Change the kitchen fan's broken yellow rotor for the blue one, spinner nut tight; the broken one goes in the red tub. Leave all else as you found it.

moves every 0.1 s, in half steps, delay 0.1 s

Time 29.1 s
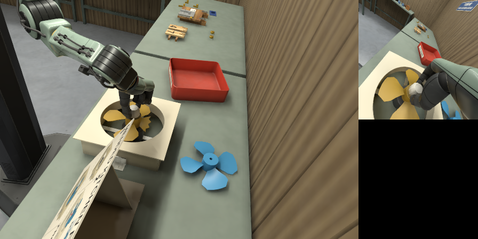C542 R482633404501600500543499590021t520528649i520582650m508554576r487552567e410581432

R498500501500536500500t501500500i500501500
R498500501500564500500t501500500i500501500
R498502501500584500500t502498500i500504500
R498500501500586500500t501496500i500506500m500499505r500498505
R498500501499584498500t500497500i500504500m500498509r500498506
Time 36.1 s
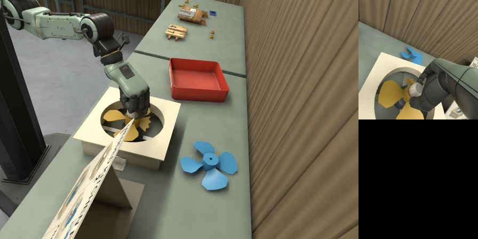C542 R482632404500600500578500438029t519523649i519589650m508553589r487549579e381590460

R500500500500556500500
R500500500498558501500
R502500499498562501500
R503500501501564502500
R501500502501570502500
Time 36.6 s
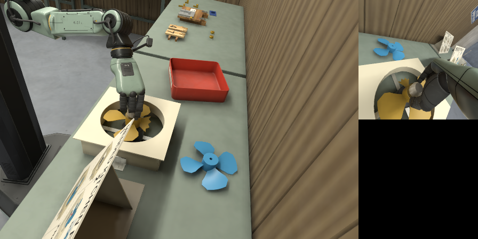C542 R482633404501600500532500405029t519523649i519589650m508553589r487549579e385590459

R500500500499576503500
R502500499501580502500
R502500499501584502500
R500500500502584503500t500502500i500497500
R501500502502552503500t500505500i500494500
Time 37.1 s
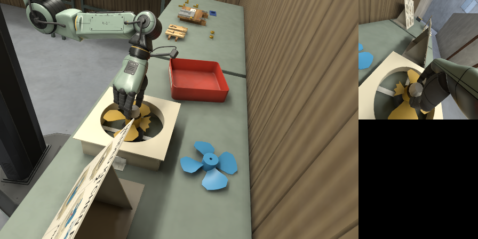C542 R482633404501600499458500409029t519523649i519589650m508553589r487549579e404587455

R500498500501510502500t500505500i501494500
R498500501501486502500t500505500i501493500
R498500501501476502500t500505500i500498500
R501500502500454500500t500502499i500495499
R503500501500428500500t501512497i502485496m500500498r500500498
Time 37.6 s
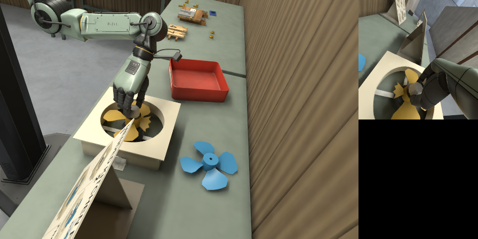C542 R482632404500600500458500409020t520529649i520584651m508553589r487549579e409585454

R500500500500418500500t501521494i504475493m500500496r500500496
R498498501501420497500t502523494i505473492
R498498501501424497500t502524493i505472491m500500496r500500496
R501498502499430498500i504473492m500500496r500500497
R501498502499436498500t502523493i503475492m500500496r500500497
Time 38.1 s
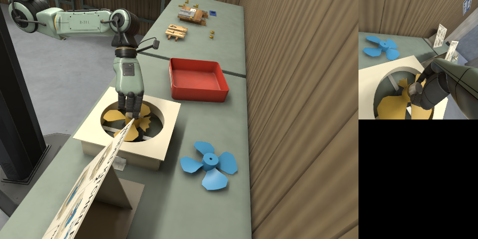C542 R482633404499600500530501405018t520531648i521582650m508553584r487549574e389589458

R499498503501438497500t502522494i503476493m500500496r500501497
R499498503501440497500t502521494i503477493m500500496r500501497
R501498502499442498500t502520495r500501497
R501498502499444498500t502519495i503478494m500500497r500501497
R499498503502444499500m500501497
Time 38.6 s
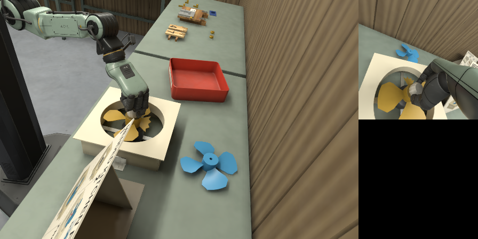C542 R482633404500600499577500436018t519531648i520582650m508553579r487550570e381590460

R501498502502444499500t502518495i503479494r500501498
R501498502502444499500t503517496i503480495r500501499
R499498503502444499500
R501498502500442500500
R501500502500438500500t503517496i503481495
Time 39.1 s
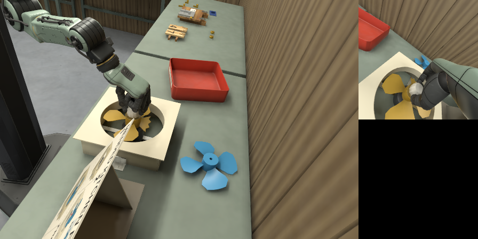C542 R482633404500600500599500486019t519530648i520582650m508554576r487551567e384590458

R499500503500432500500
R499500503501428502500t503516496i503483495
R501500502501424502500
R500500500501418502500
R498498501501412502500t503519495i503482495
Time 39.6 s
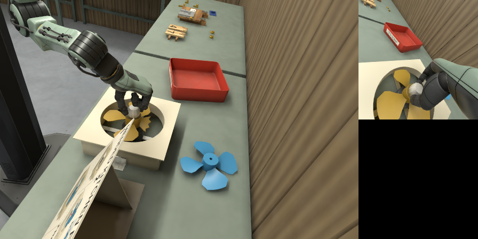C542 R482633404500600499585500552019t519529648i520581650m508554576r487551567e396588446

R499498503501408502500t503522494i503479494
R501498502503422501500t503524493i503477493
R500498500503460501500
R498498501500490500500
R499498503t502523494
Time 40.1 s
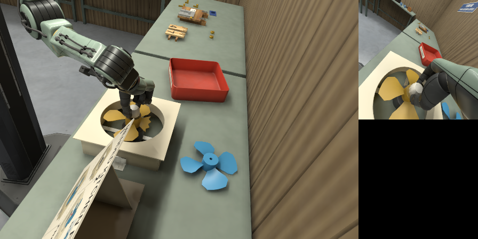C542 R482632404500600500539499592019t520530648i520581650m508554576r487551567e411581432

hold
R498500501500500500500
hold
hold
hold
R500498500500508500500t502517496i503484496
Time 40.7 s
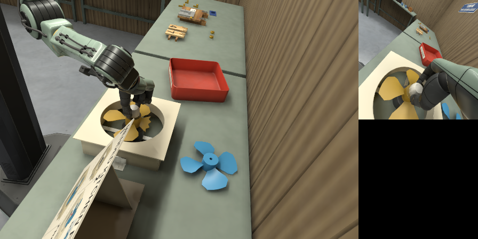C542 R482632404501600500538500592019t520529648i520581650m508554576r487551567e411581432

R501498502500516500500t501505499i501495499
R499498503500522500500t500499500i500501500
R498500501500530500500
R500500500500554500500t501500500i499501500
R500500500500580500500t501500500i500501500
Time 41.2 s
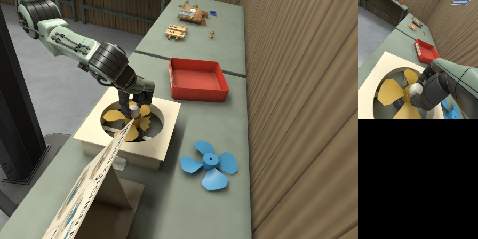C542 R482632404500600500553500585022t519527649i520582650m508554576r487551567e408583434

R498500501500588500500t501497500i499503500
R498500501499584498500t501496500i500506500m500499504r500499504
R500500500499580498500t500497500m500498508r500499506
R500500500499574498500i500503500m500498509r500499506
R500500500497568499500m500500507r500499507
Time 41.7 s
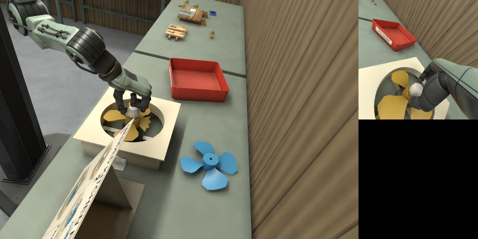C542 R482632404500600501597500524028t520523649i520588650m508552580r487550571e392589450

R500500500497564499500m500501506r500499506
R500500500499560498500r500499505
R500500500499558498500
R500500500497556499500
R500500500498556501500
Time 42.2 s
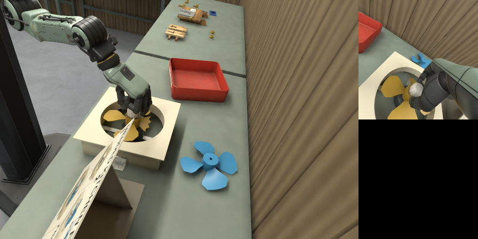C542 R482632404500600501593500464029t520523649i520589650m508553589r487549579e382590459

R500500500498556501500
R500500500498556501500
R500498500498556501500
R500500500500558500500
R503500501500560500500
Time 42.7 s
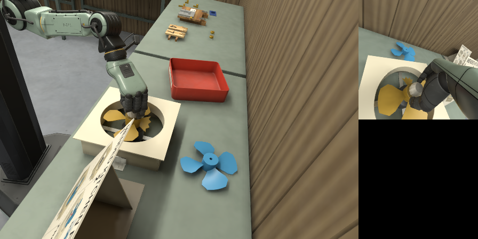C542 R482632404500600500561500421029t520523649i520589650m508553589r487549580e382590460

R503500501498562501500
R500500500499568503500
R500500500501574502500
R503500501501578502500
R503502501501582502500
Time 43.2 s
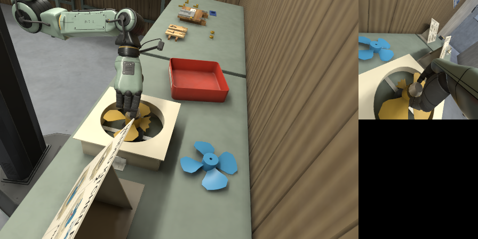C542 R482632404501600500502500400029t520523649i520589650m508553589r487549580e394589457

R502500499501588502500
R500498500501566502500t500503500i500496500
R500498500502522503500t500505500i500495500
R498500501502490503500i500495500
R498500501501478502500t500504500i501495500
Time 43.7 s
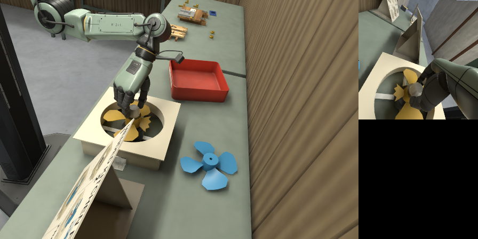C542 R482632404501600499446500416025t520525649i520586650m508553589r487549580e411585453

R498500501500462500500t500504500i501495500
R501500502500436500500i500499500
R501500502500420500500t500501500i500497500
R500500500501418497500t501512497i502484496m500500498r500500498
R498500501501424497500t501523493i504472491m500500496r500500496
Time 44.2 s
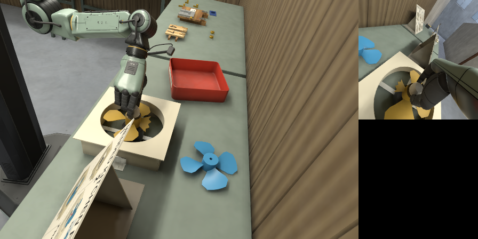C542 R482632404499600500490500401021t520529649i520585651m508553589r487549580e398588456

R498500501499428498500t502527492i505470490
R501500502499434498500m500500496r500500496
R501498502499438498500m500500496r500500497
R499498503501440497500i504472491m500500496r500500497
R499500503501442497500t503525493i504473492m500500496r500501497
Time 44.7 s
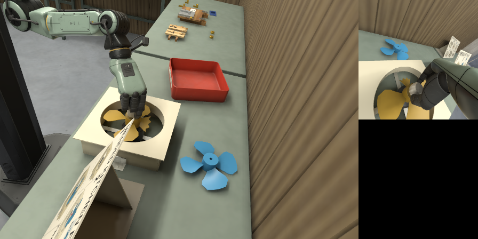C542 R482632404499600500554500416018t519531648i520582650m508553583r487549574e383590459

R501500502502444499500t503523493m500500496r500501497
R501498502502444499500t503523494i504475493r500501497
R501498502499444498500t503522494m500500497r500501497
R501500502499444498500t503521494i504476493m500501497
R501500502502442499500t503520495i504477494r499501498
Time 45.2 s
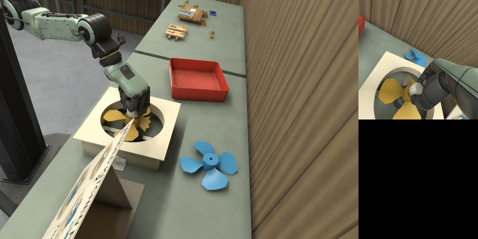C542 R482632404500600499590500456018t519531648i520582650m508553578r487550569e381590460

R501500502502442499500i503478494
R501500502500440500500t503519495i503479494r500501499
R501500502501434502500t504518496i503480495
R501500502501430502500i503481495
R501500502500424500500
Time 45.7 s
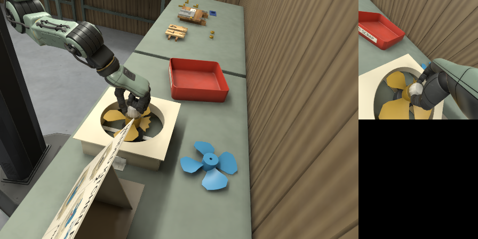C542 R482632404500600500599500513019t518530648i520582650m508554576r486552567e389589452

R499500503501418502500t503518496i503482495
R499500503501414502500t502517496
R499500503501410502500
R498500501501414502500t502513497i502487497
R501500502501452502500t501505499i501496499
